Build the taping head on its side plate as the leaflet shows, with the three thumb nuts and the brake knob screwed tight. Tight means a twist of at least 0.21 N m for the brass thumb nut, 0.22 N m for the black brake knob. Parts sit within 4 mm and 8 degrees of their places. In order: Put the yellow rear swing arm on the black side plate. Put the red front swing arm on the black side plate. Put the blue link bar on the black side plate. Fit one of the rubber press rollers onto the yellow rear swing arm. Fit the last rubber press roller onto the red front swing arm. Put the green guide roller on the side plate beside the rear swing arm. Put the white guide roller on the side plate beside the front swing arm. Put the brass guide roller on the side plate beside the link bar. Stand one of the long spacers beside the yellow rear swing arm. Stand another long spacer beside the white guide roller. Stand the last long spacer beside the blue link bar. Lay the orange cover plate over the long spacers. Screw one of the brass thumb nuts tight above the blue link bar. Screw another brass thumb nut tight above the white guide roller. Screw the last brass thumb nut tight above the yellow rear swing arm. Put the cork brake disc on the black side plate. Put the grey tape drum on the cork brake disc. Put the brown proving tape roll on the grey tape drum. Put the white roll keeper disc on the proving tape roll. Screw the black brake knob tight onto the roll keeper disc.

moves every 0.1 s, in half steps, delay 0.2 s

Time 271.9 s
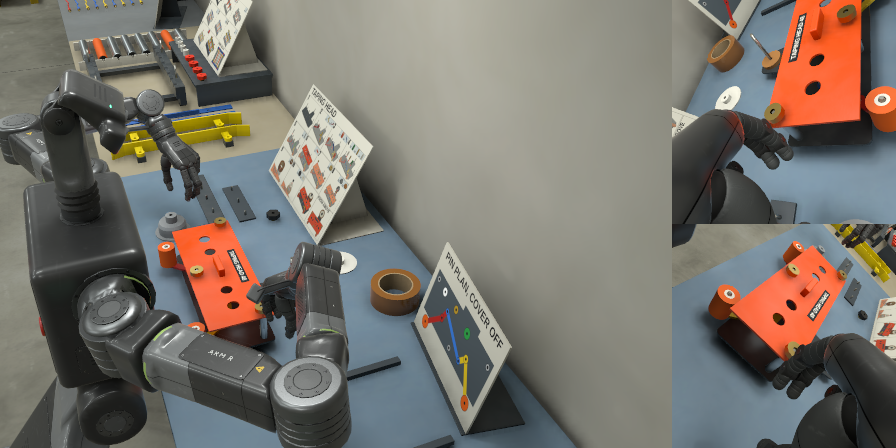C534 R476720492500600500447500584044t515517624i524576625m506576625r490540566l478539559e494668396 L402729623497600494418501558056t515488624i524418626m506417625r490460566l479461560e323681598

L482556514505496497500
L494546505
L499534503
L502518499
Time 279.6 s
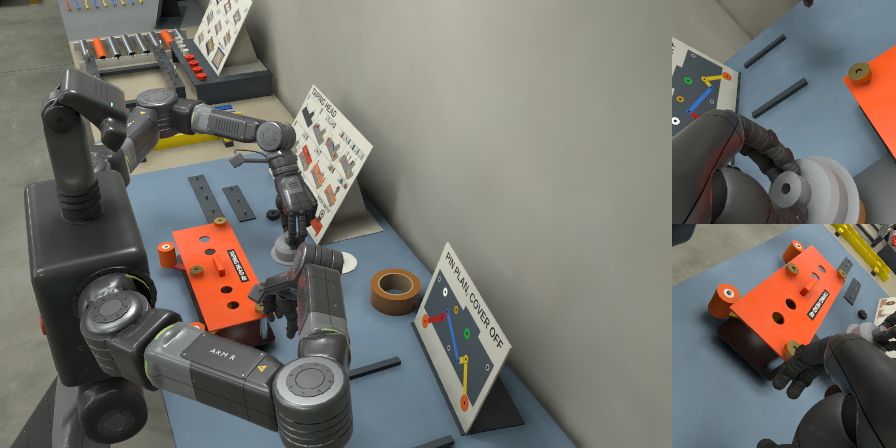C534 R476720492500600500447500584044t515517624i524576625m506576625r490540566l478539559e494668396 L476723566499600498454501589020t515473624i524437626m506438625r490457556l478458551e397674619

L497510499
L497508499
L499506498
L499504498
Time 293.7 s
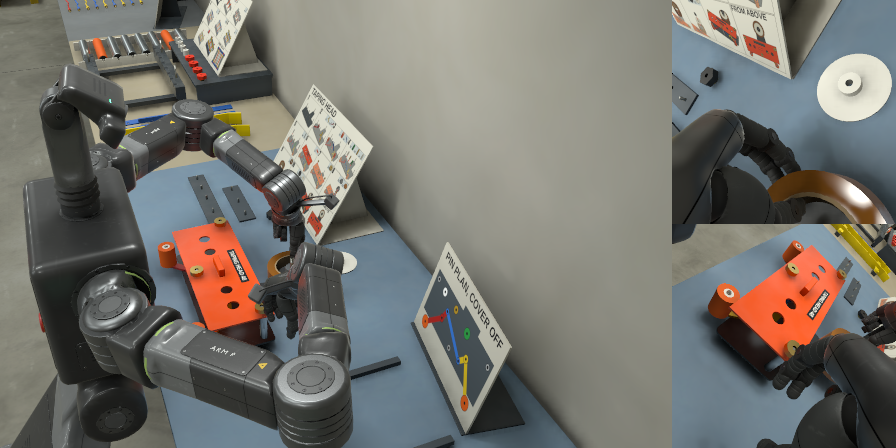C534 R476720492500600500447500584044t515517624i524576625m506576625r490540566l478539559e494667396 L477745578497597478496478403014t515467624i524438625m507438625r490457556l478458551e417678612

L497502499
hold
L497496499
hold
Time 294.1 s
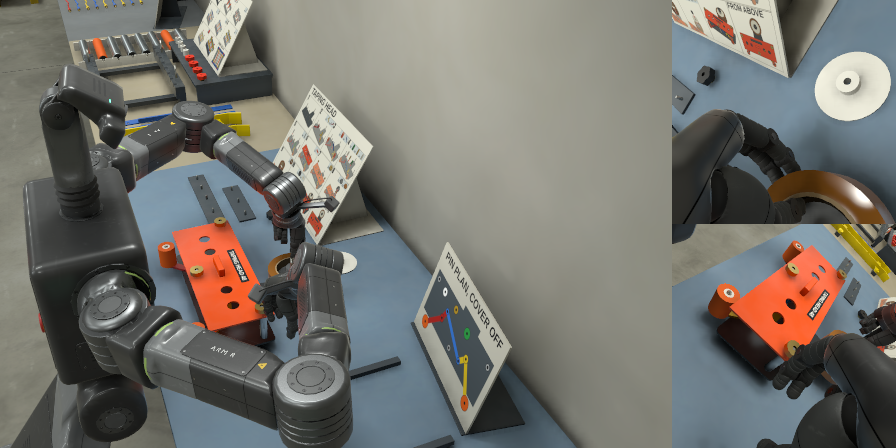C534 R476720492500600500447500584044t515517624i524576625m506576625r490540566l478539559e494667396 L477747578497597478496478403014t515467624i524438625m507438625r490457556l478458551e417679612

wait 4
L499498498500500500500t501484495i498507498m499508497
L499496498t500499500i500501500m500501500
Lt500501500i500499500m500499500
L497492499t500501500i501498500m500499500
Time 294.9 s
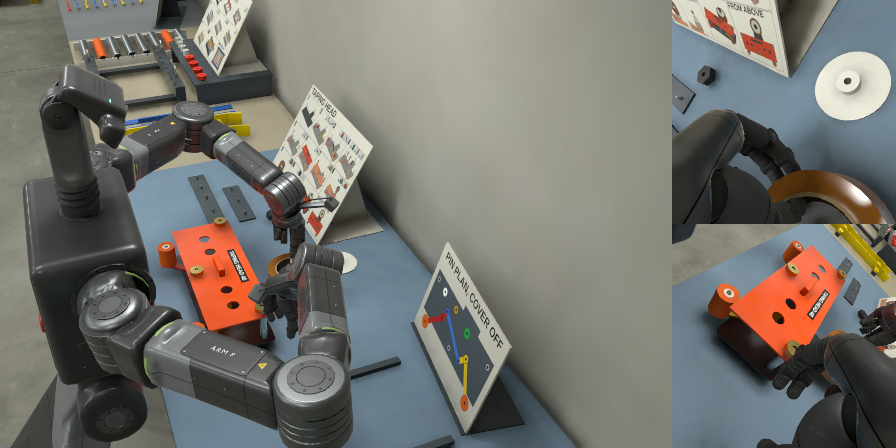C534 R476720492500600500447500584044t515517624i524576625m506576625r490540566l478539559e494667396 L477747578497597478496478403014t515467624i524438625m506438625r490457556l478458551e417679612

L497474499t500501499m500498499
L498450501t500502500i500498500m500498500
L504428503502504499500t500509500i500492500m500493500r500501502l500501501
L512418510506506499500t500513500i499487500m500488500r500502506l501502505
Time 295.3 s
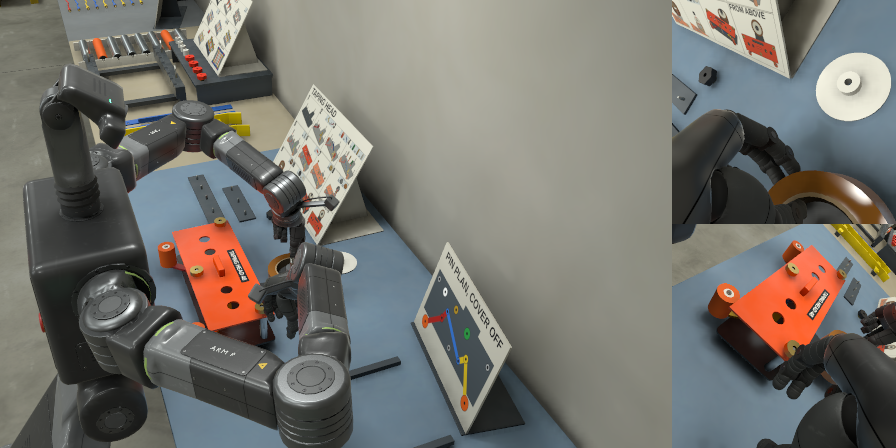C534 R476720492500600500447500584044t515517624i524576625m506576625r490540566l478539559e494667396 L477745578497597478496478403019t515470625i525436625m506436625r490457556l478458551e417678612

L542430528511512499500t500515500i499484500m500485500r500501505l501503505
L572454551514518497500i499490500r500501503l501501505e526468484
L593482566516520496500r500500502l500500503
L597506569518520495500r500500502l500500503
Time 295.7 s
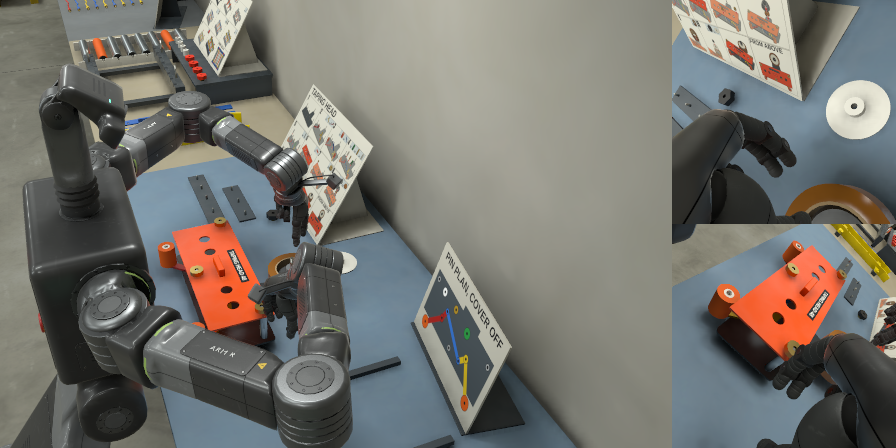C534 R476720492500600500447500584044t515517624i524576625m506576625r490540566l478539559e494667396 L479732579497598480493480402039t515480625i524426625m507427625r490459560l478460554e417672612

L580540558518520495500r500500502
L558564542517518493500r500500502
L533578524512516494500r500500502l501500501
L513578511508512494500e507532496
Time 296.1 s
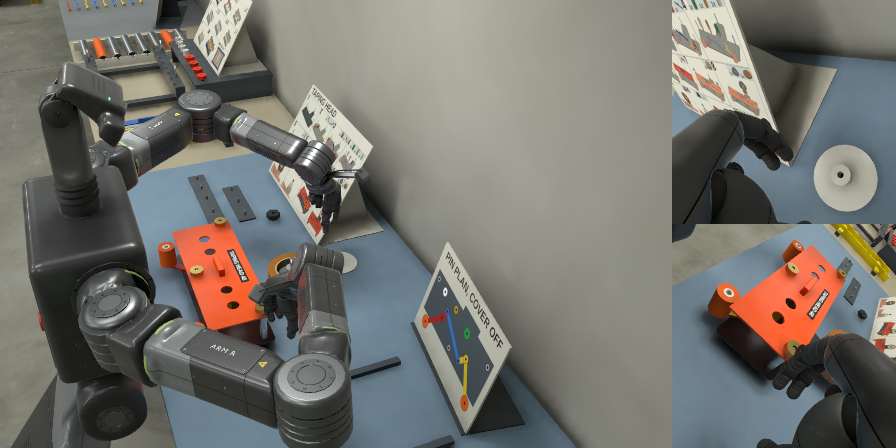C534 R476721492500600500447500585044t515517624i524576625m506576625r490540566l478539559e494666396 L499731593497600493478492403054t515488625i524419625m507419625r490459563l478461559e424671608

L502572504504506495500
L497562499r500501501
L499544498
L497532499
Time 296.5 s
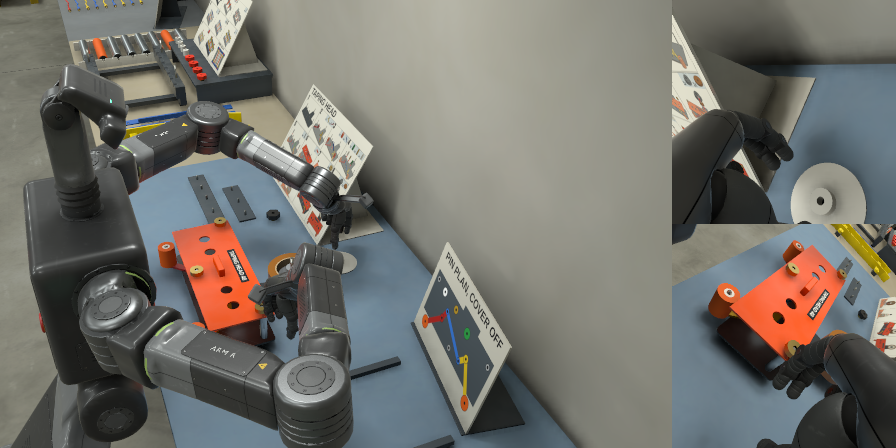C534 R476721492500600500446500584044t515517624i524576625m506576625r490540566l478539559e494667396 L503747597499600499470499405054t515488625i524419625m507419625r490459565l479461560e426677607

L498516501
L497506499
hold
hold
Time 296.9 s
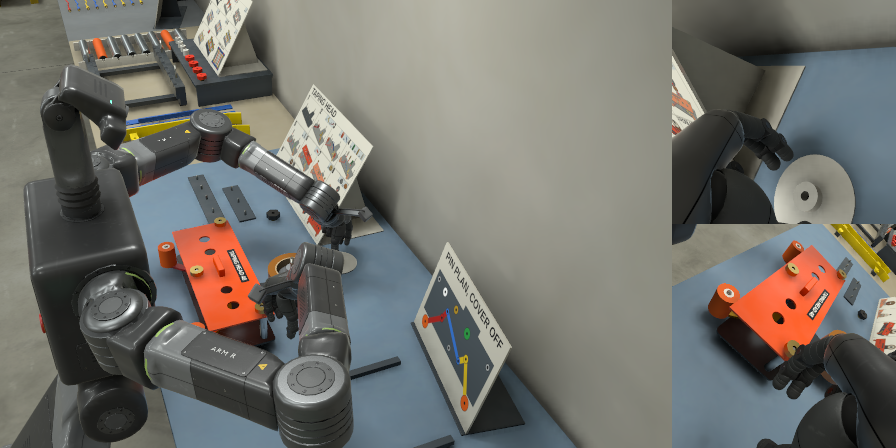C534 R476720492500600500447500585044t515517624i524576625m506576625r490540566l478539559e494667396 L503754597500600499470499405054t515488625i524419625m507419625r490460566l479461560e427681606

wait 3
L498498501
hold
hold
L496512502t500495500i500505500m500505500
L495526503502500499500
L495532503i500505500m500505500
L498526501t500496500i500505500m500505500
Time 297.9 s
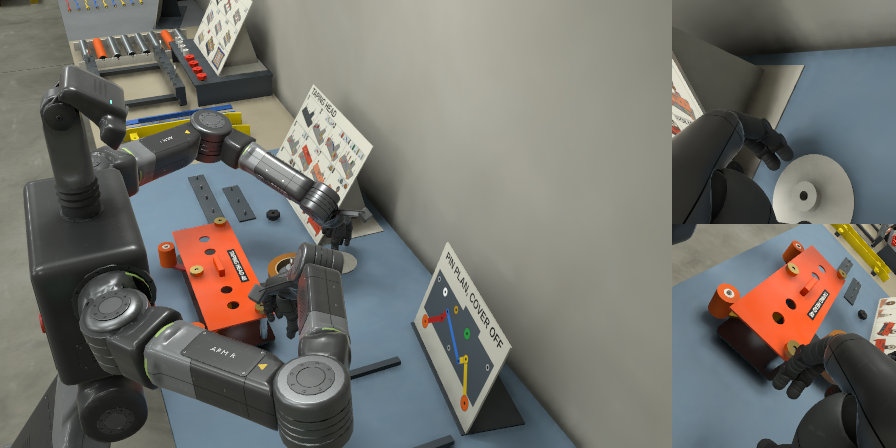C534 R476720492500600500447500584044t515517624i524576625m506576625r490540566l478539559e494667396 L503755597500600499470499405052t515487625i524420625m507420625r490460566l479461560e427682606

L498520501t500496500i500505500m500505500
L499514498t500496500i500505500m500505500
Lt500495500i500505500m500505500
Lt500495500i500505500m500505500
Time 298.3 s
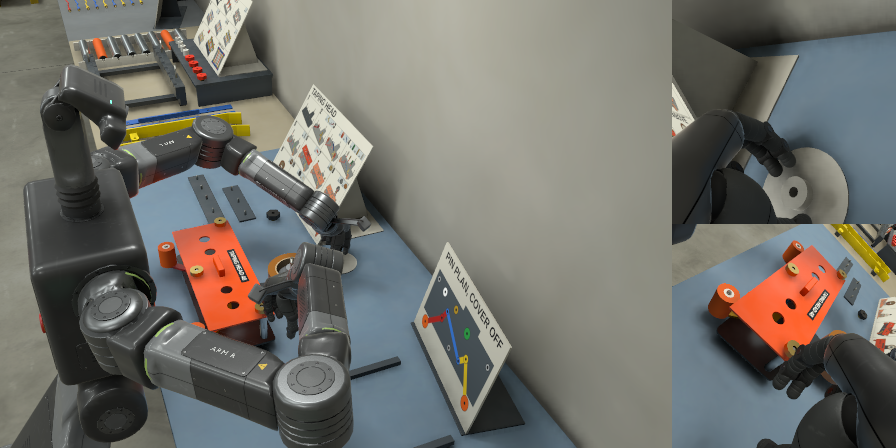C534 R476720492500600500447500584044t515517624i524576625m506576625r490540566l478539559e494667396 L503761598500600500470500405039t515481625i524427625m506427625r490460566l479461560e427685605

Lt500494500i500505500m500505500
L498500501t500494500i500505500m500505500
Lt500494500i500505500m500505500
Lt500494500i500505500m500506500
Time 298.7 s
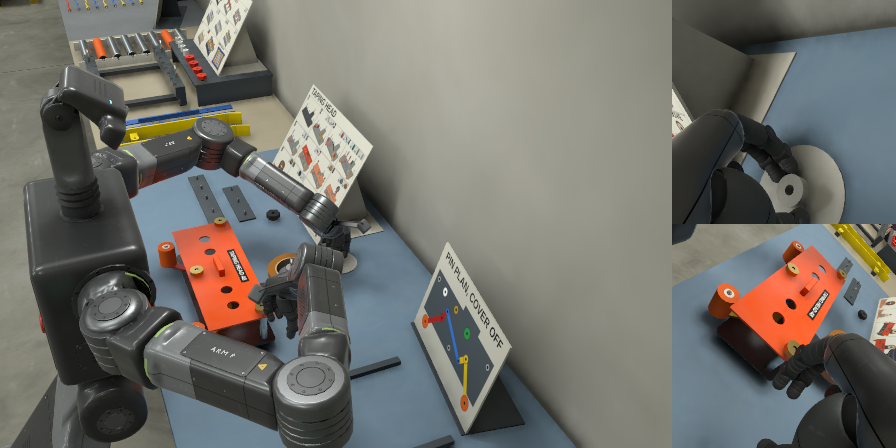C534 R476720492500600500447500584044t515517624i524576625m506576625r490540566l478539559e494667396 L503762597500600500470500405028t515476625i524433625m506433625r490460566l479461560e428686605

Lt500498499i500503500m500500499
Lt500492498i499502499m500504498r500500499l500500499
Lt501485496i499505498m499506497r500500497l500500497
Lt501480494i499507497m499509496
Lm499509497r500500497l501500497
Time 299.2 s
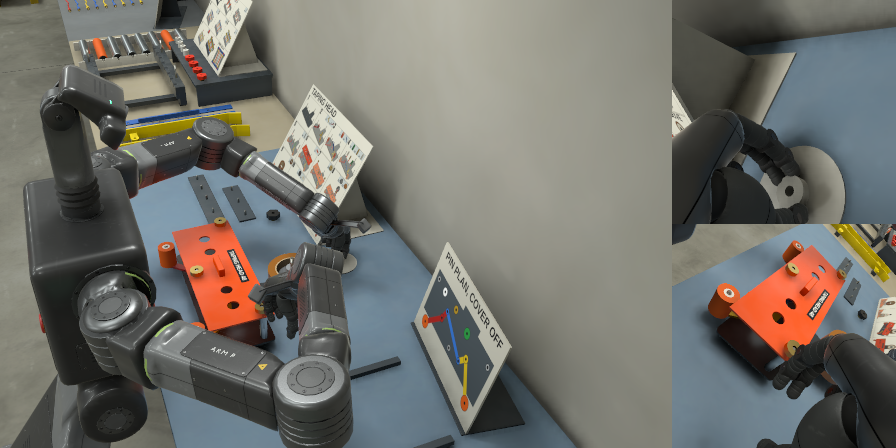C534 R476720492500600500447500585044t515517624i524576625m506576625r490540566l478539559e494667396 L503762598500600500470500405022t515473625i524437626m507436625r490460566l479461559e428686605

Li499508498r500500497l501499498
Lt501484495i499507498l501499498
L497490499t501483495i499508498m500510496r500500497l500500498
L497474499l500500498e499482503
L498450501t501485496i499507498m500508497r500499497l500500498e497470506
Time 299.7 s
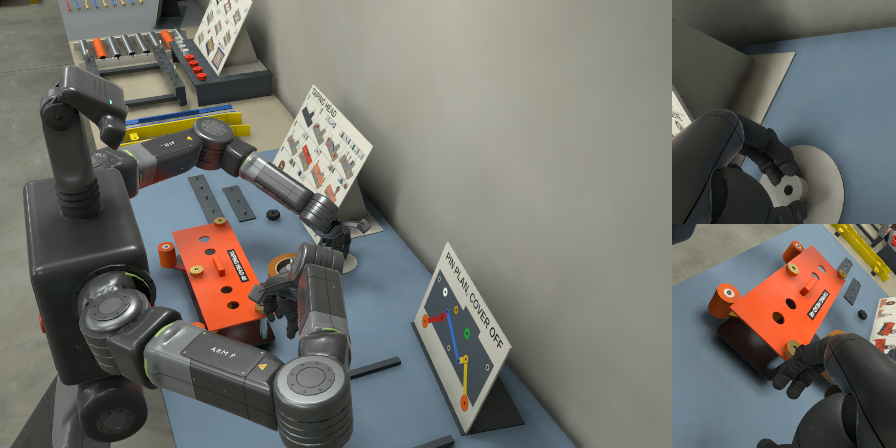C534 R476720492500600500447500584044t515517624i524576625m506576625r490540566l478539559e494667396 L503762598500600500470500405019t515471624i524437625m506436625r490460561l479460555e428686605

L498432501t500488497i499505499m500507498l500499498e493466508
L497414499500502500500r500499498l500499498e489458510
L497398499500504500500r500499499e486450512
L486388487500510500500r500499499l500499499e482444514
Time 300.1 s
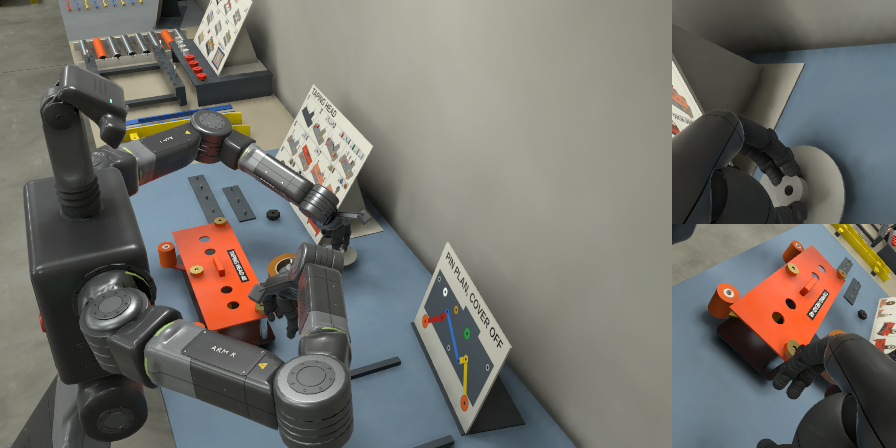C534 R476720492500600500447500584044t515517624i524576625m506576625r490540566l478539559e494667396 L503754598500600500470500405019t515471624i524437625m506436625r490459558l479460553e427681606

L468390465498516501500
L448410439500520500500t501487496i499506498m500508497r499499499
L432446421501522502500t501485496i499507498r499499499
L425478413501520502500t501483495i498508497m500509496r500499499e484484508
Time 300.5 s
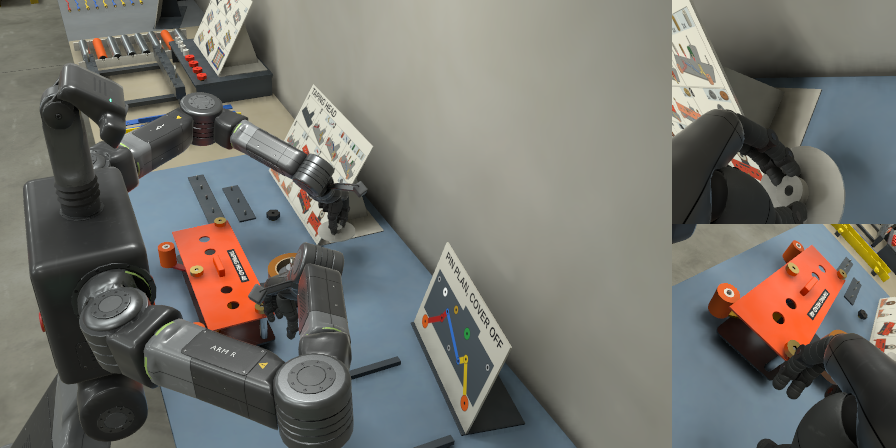C534 R476721492500600500446500584044t515517624i524576625m506576625r490540566l478539559e494667396 L500733595500600500464500407019t515471625i524437626m506436626r490458557l478458551e422671609

L428494418498518501500t501482495m499510496
L437500427498514501500r500499500
L444500437498512501500
L454504447501508502500
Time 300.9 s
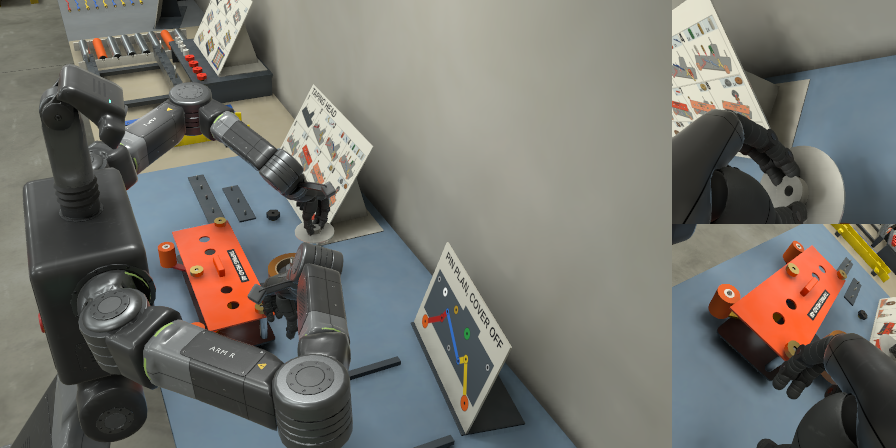C534 R476720492500600500447500584044t515517624i524576625m506576625r490540566l478539559e494667396 L489726581501600501453501412019t515471624i524438625m507437625r490458556l478458551e418667611

L464508458
L475512470t501487497i500505499m500507498
L485514483498500501500
L491512491m500507497
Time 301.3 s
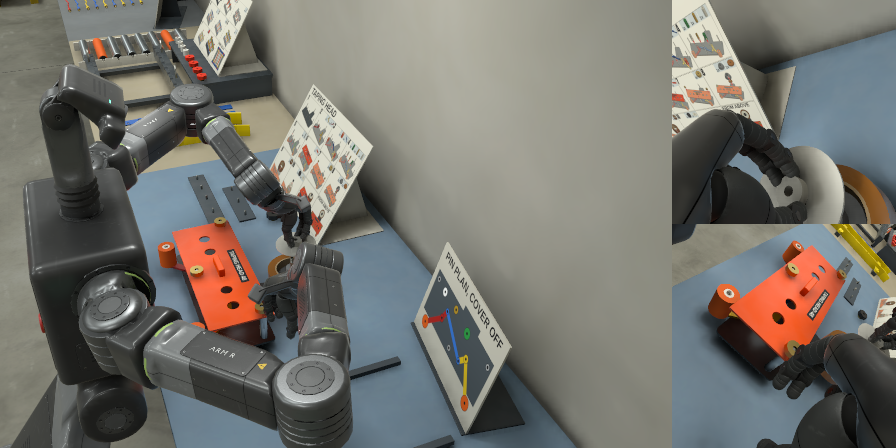C534 R476720492500600500447500584044t515517624i524576625m506576625r490540566l478539559e494667396 L479727569500600501446501416019t515471625i523438625m506437625r490457556l478458551e419668611

hold
hold
hold
hold
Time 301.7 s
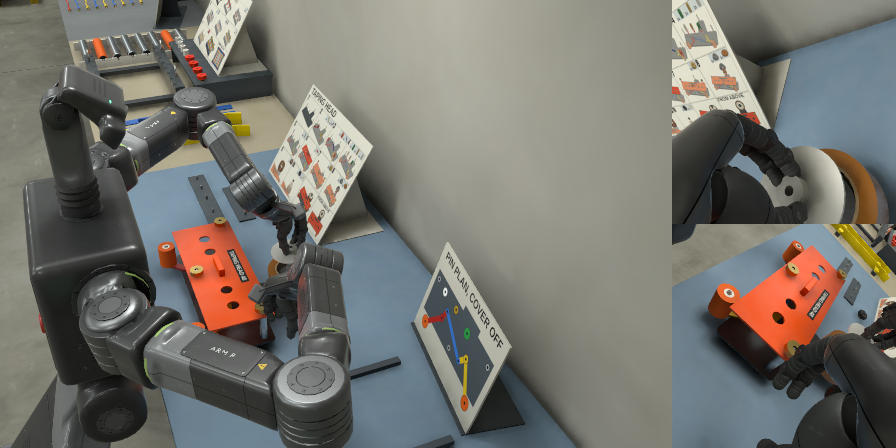C534 R476720492500600500447500584044t515517624i524576625m506576625r490540566l478539559e494667396 L476729566500600500446500416019t515471625i524438625m506437626r490457556l478458551e420669610

L500502500
L500508500501500497500
L500512500
L497512499e502500499
L498508501
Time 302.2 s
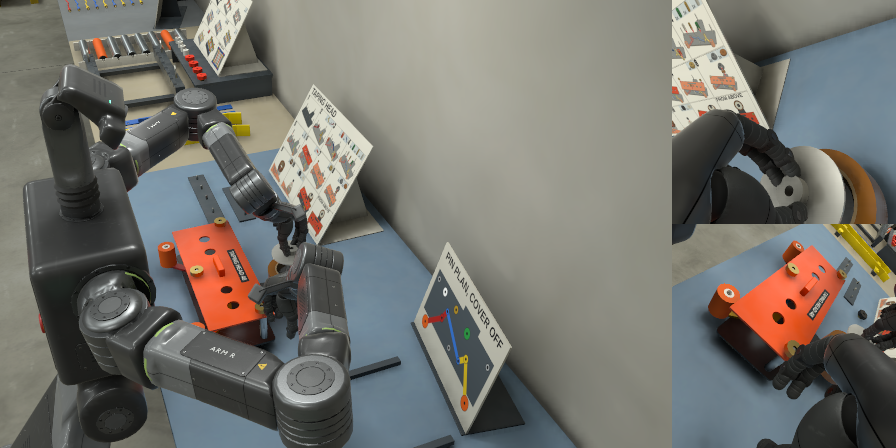C534 R476720492500600500447500584044t515517624i524576625m506576625r490540566l478539559e494667396 L476731566501600500446501416019t515472625i524438625m506437625r490457556l478458551e421670610

L498508501
L498508501
L497506499
L499504498
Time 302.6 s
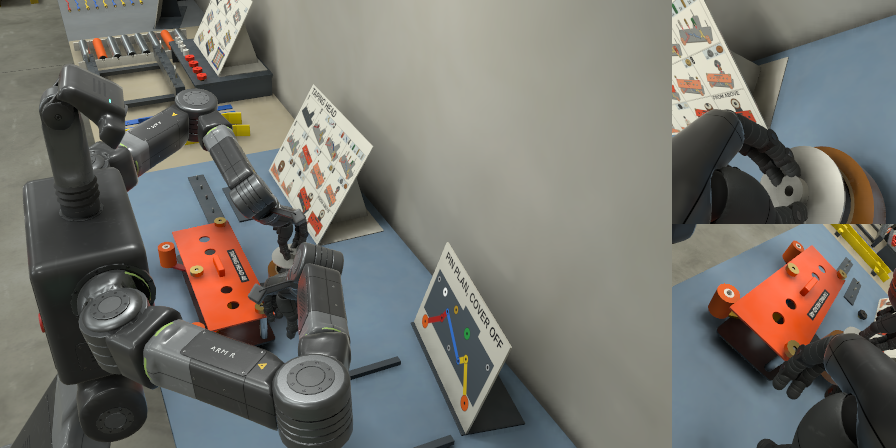C534 R476720492500600500447500585044t515517624i524576625m506576625r490540566l478539559e494667396 L476733566501600500446501416019t515472625i524438625m506437625r490457556l478458551e421670610

L497508499
L498510501
L498510501
L497510499
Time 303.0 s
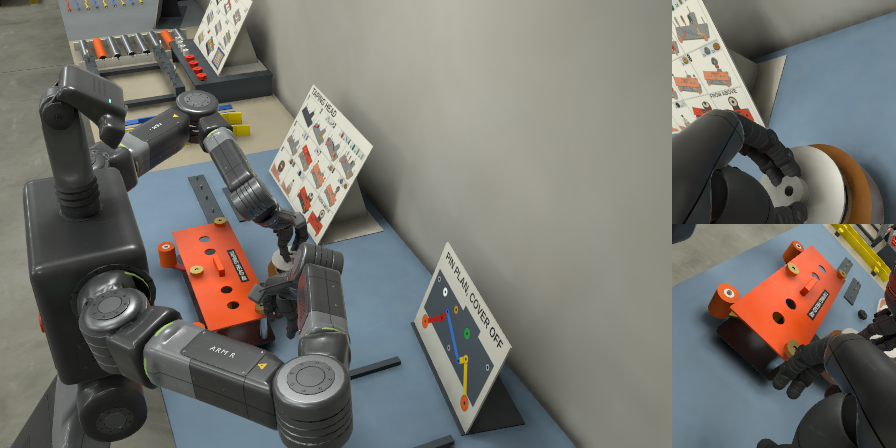C534 R476720492500600500447500584044t515517624i524576625m506576625r490540566l478539559e494667396 L476735566501600500446501416019t515472625i524438625m506437625r490457556l478458551e421671610

L497510499
L497510499
L500510500
L500510500
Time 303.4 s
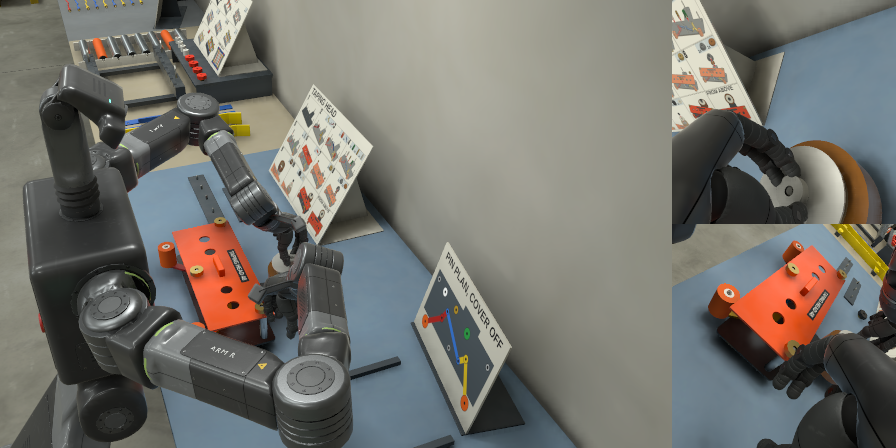C534 R476720492500600500447500584044t515517624i524576625m506576625r490540566l478539559e494667396 L476737566501600500446501416019t515472625i524438625m506437625r490457556l478458551e421673610

L497512499
L497510499
L498508501
Li498506498
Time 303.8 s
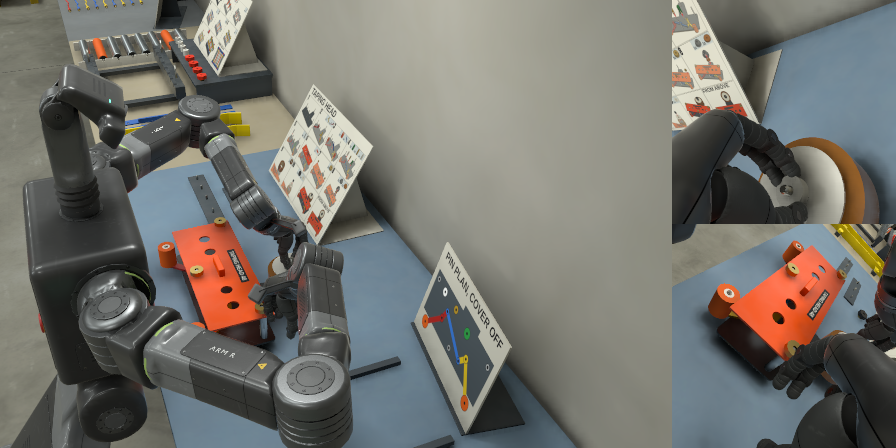C534 R476720492500600500447500584044t515517624i524576625m506576625r490540566l478539559e494667396 L476740566501600500446501416019t515472625i524438625m506437625r490457556l478458551e421674610

L498498501t501484495i498507497
hold
hold
Li499507498
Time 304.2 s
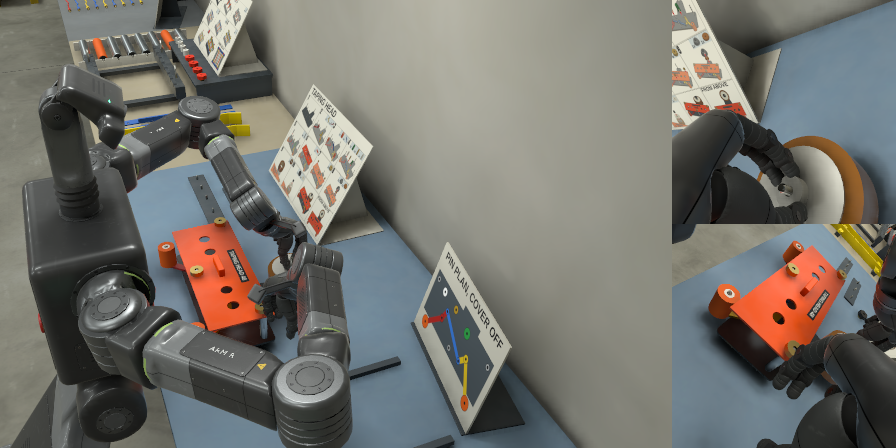C534 R476720492500600500447500584044t515517624i524576625m506576625r490540566l478539559e494667396 L476740566501600500446501416019t515471625i523438625m506437625r490457556l478458551e421675610

hold
hold
Lt500491498i500504499m500504499
L500496500t500499500i500501500m500501500
Lt500501500i500499500m500499500
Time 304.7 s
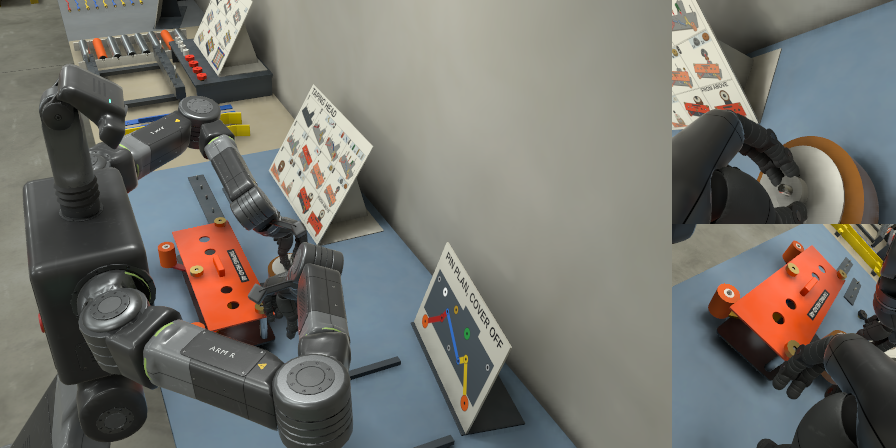C534 R476720492500600500447500584044t515517624i524576625m506576625r490540566l478539559e494667396 L476740566501600500446501416019t515471624i523438625m506437625r490457556l478458551e421675610

L498490501t500501500i499498500m500499500
L497472499t500502500i500498500m500498500
L496452505t500502500i500497500m500497500
L492440524500496500500t500507500i500492500m500492500r500501502l500501501
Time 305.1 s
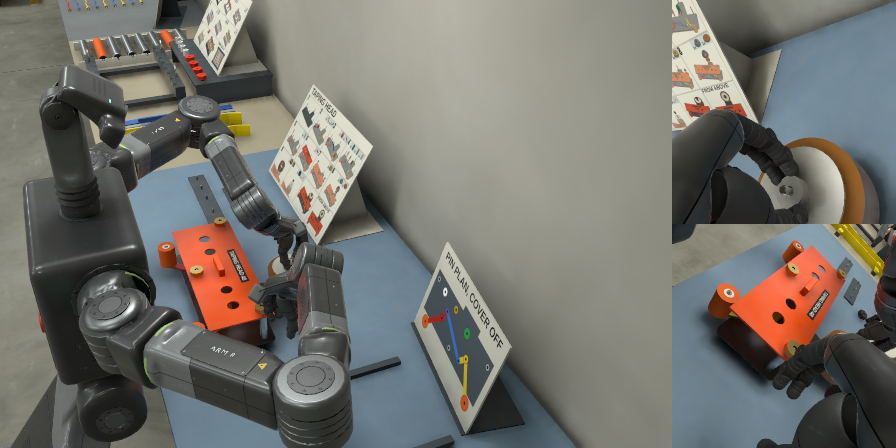C534 R476720492500600500447500584044t515517624i524576625m506576625r490540566l478539559e494667396 L476739566501600500446501416023t515474625i523436625m506435626r490457556l478458551e421675610

L487438552500490500500t500511499i500487500m500487499r500500504l501502505
L479458585500484500500t500515499i500483500m500484499r500501504l500501503e429476532
L473482613500480500500t500512500m500488500r500503505l501501506e408488536
L468496629498478501500t500507500i500493500r500503504
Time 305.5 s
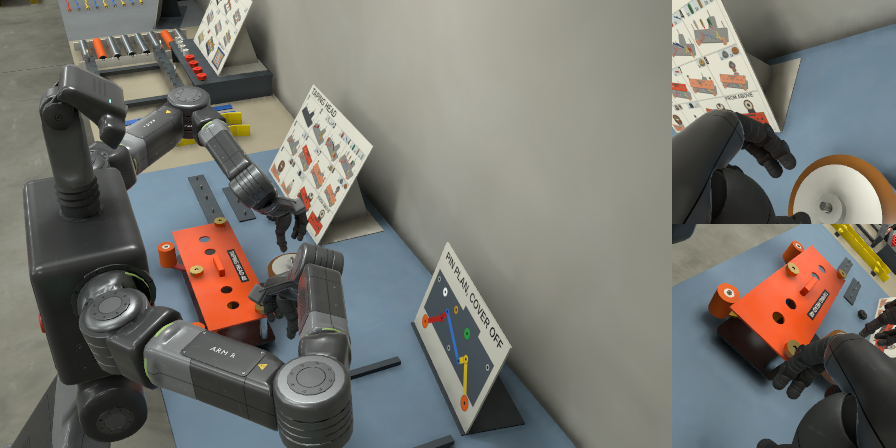C534 R476720491500600500447500584044t515517624i524576625m506576625r490540566l478539559e494667396 L475729570501600500449501414038t515480625i523428625m506427626r490458558l478459553e416670612

L469498636500478500500r500501505
L469500636500478500500r500500502
L468498634500478500500r500500502l500501501
L468498634500478500500r500500501e426504509
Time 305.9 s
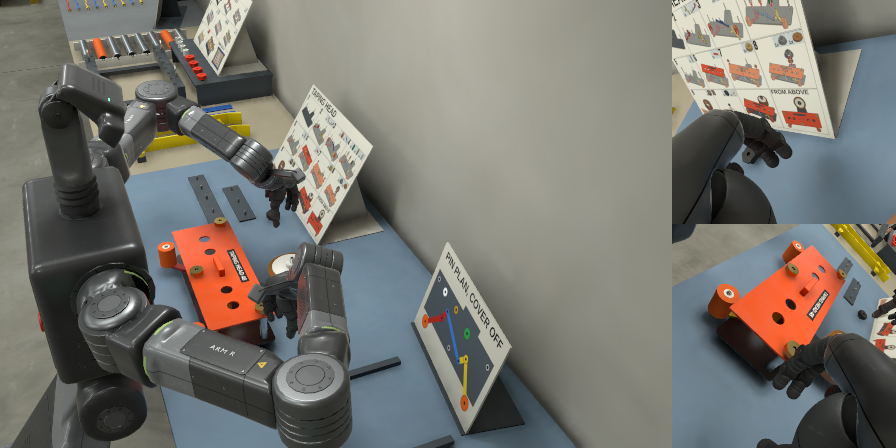C534 R476720492500600500447500585044t515517624i524576625m506576625r490540566l478539559e494666396 L469727598501600500463500407061t515492624i523415625m506415626r490460565l479460559e397669619

L468498634503478501500e439500505
L470500633503478501500e452502503
L471508626502478499500e464504501
L475532608500480500500
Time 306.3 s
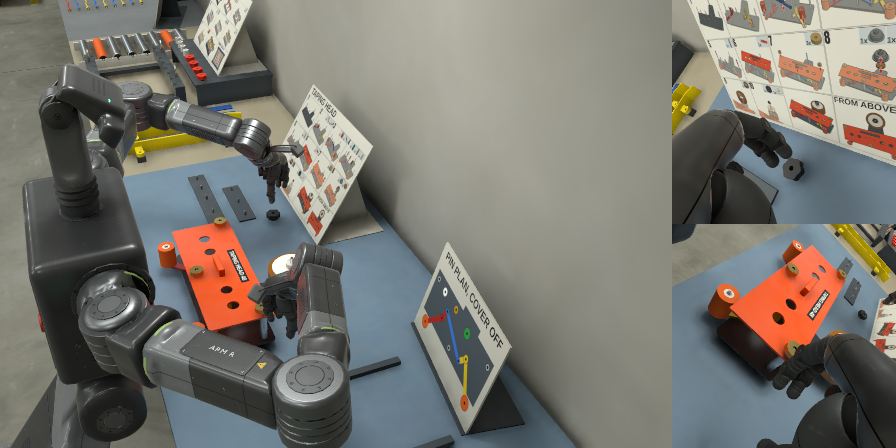C534 R476720492500600500447500585044t515517624i524576625m506576625r490540566l478539559e494667396 L463727625500600500477500403062t515492624i523415625m506415626r490460566l479461559e382670621

L482556582500482500500
L489574548503484501500
L496578522502488499500
L500570504502494499500
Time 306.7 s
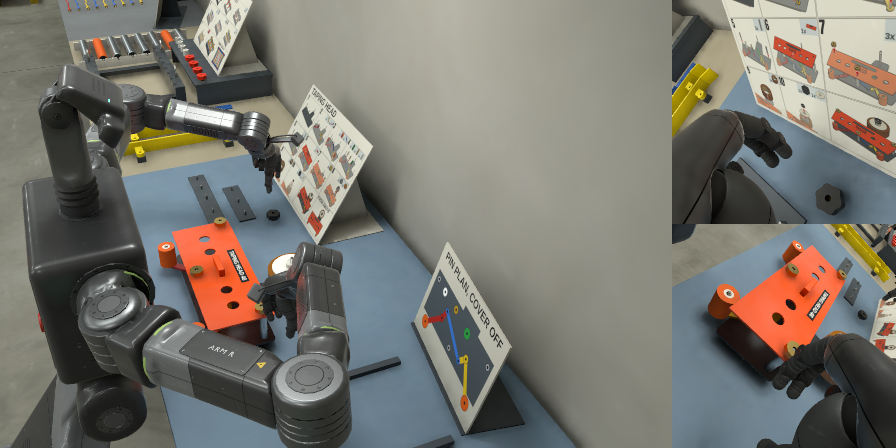C534 R476720492500600500447500584044t515517624i524576625m506576625r490540566l478539559e494667396 L458735645500600499491499400062t515492624i523415625m506415626r490460566l479461559e378672621

L499560498
L500544496
L498532496
L499516498
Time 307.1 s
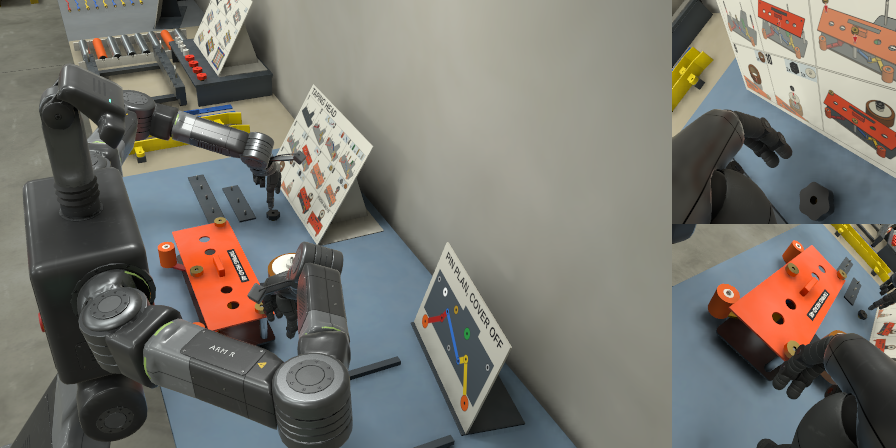C534 R476720492500600500447500584044t515517624i524576625m506576625r490540566l478539559e494667396 L458749647500600500495500400062t515492624i523415625m506415626r490460566l479461559e381676621

hold
hold
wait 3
L501496497
hold
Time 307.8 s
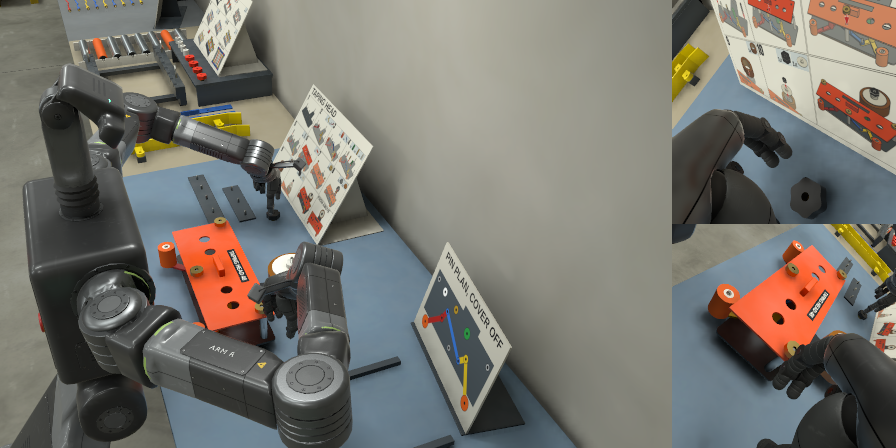C534 R476720492500600500447500584044t515517624i524576625m506576625r490540566l478539559e494667396 L458752647500600500495500400062t515492624i523415625m506415626r490460566l479461559e382678621

hold
L498512496500498500500t500494500i500505500m500505500
L496528497
L496536497i500505500m500505500
L499530498t500496500i500505500m500505500
L499522498t500496500i500505500m500505500
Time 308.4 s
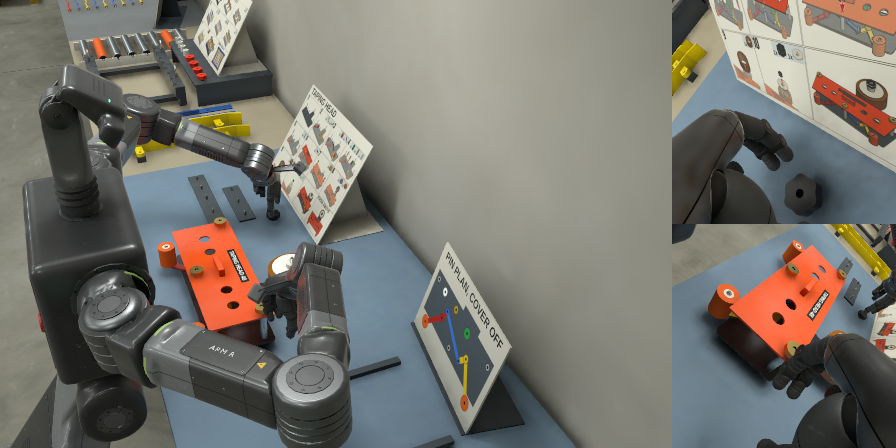C534 R476720492500600500447500584044t515517624i524576625m506576625r490540566l478539559e494667396 L458756647500600500496500400052t515487624i523420625m506419626r490460566l479461559e383678621

L499514498t500496500i500505500m500506500e509496500
L499506498t500496500i500505500m500506500e504496500
Lt500496500i500505500m500506500
Lt500496500i500505500m500506500
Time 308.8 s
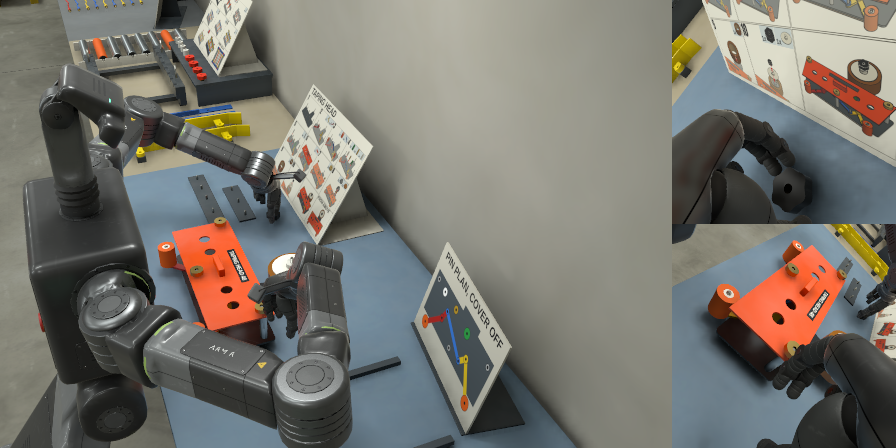C534 R476720492500600500447500584044t515517624i524576625m506576625r490540566l478539559e494667396 L458760647500600500496500400043t515483624i523425625m506425626r490460566l479461559e384680621

Lt500496500i500505500m500506500
Lt500496500i500505500m500506500
Lt500501500i500505500m500501499
Lt500496499i500502499m500503498
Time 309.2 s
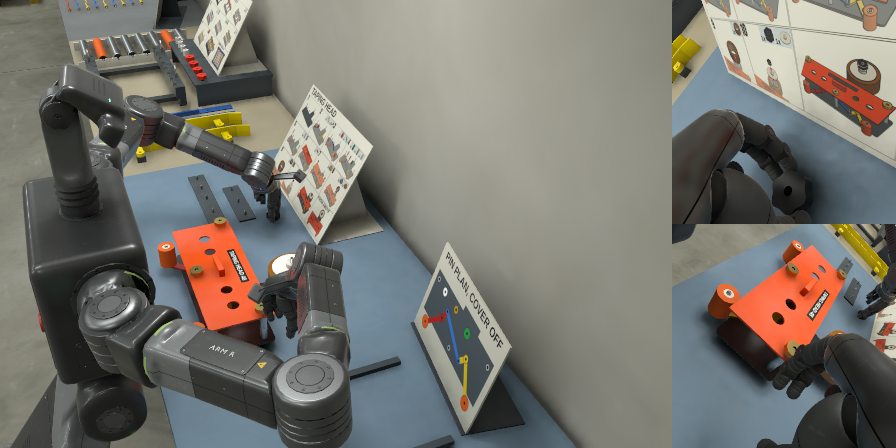C534 R476720492500600500447500584044t515517624i524576625m506576625r490540566l478539559e494667396 L458761647500600500496500400033t515479624i523431625m506432626r490460566l479461559e384679621

Lt501488498i500503499m500505498r500499498l500499498
Lt501481496i499506498m500507498r500500497l501500497
Lt501481496i499507498m500508497r500500497l501499497
Li499509498m500510497r500500497l501499497
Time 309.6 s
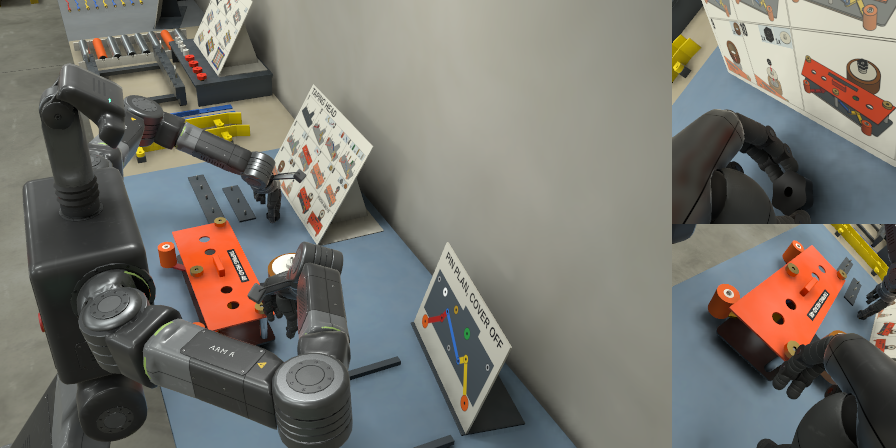C534 R476720492500600500447500584044t515517624i524576625m506576625r490540566l478539559e494667396 L458761647500600500496500400031t515479624i524433625m506434625r490460565l478461559e384679621

L499486498r500500497
L499468498r500500497l500500498
L499444498r500500497l500500498
L499422498
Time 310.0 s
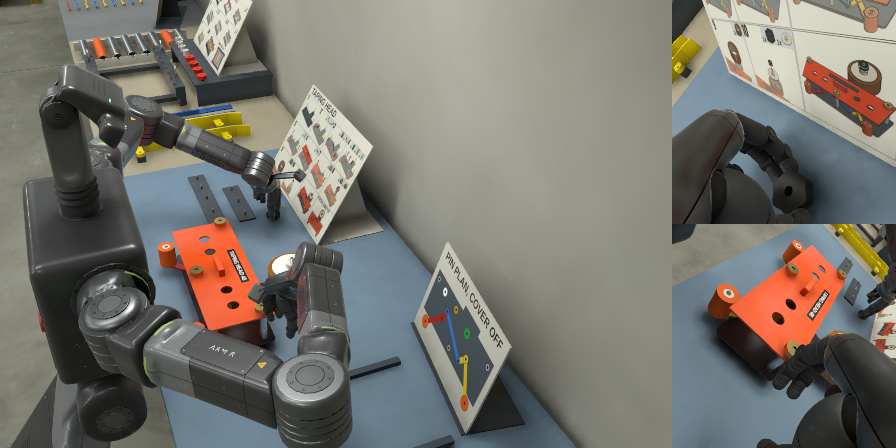C534 R476720492500600500447500584044t515517624i524576625m506576625r490540566l478539559e494667396 L458759647500600500496500400029t515478624i524433625m506434626r490460561l479460555e384679621

L500398496500504500500r500499498l500499498
L503380492500510500500
L508378467500516500500e478468500
L517396424500520500500t502482496r499499499l500499499e492470502
